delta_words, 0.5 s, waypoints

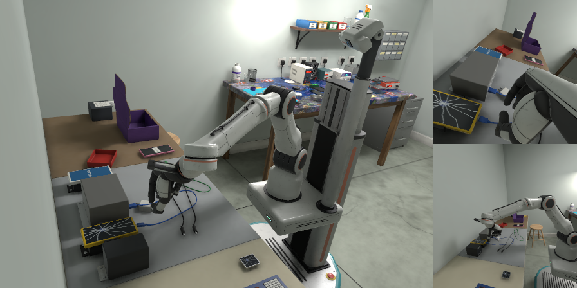R -147 639 837, -29 95 -10, -34 0 94, 4, tips 24 48 154, 25 86 157, 9 61 105, -14 57 94, -30 55 84. Base. Camera 727, 4 44 90, 100 -8 0

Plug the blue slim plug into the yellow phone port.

R right 1 down 4 away 1 tipright 2 open 1t500500500i500500500m500500501r500500500l500500500 B500500500
